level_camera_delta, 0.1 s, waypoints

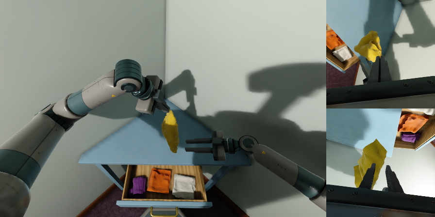R 124 646 320, -91 37 18, -19 0 -98, 32. L 12 450 391, 41 86 30, 26 -42 87, 2. Base. Head 0 49. Camera 1597, 0 75 66, 100 0 0

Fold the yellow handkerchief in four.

R500500500 L501503497499517502498 B500501500 E499500
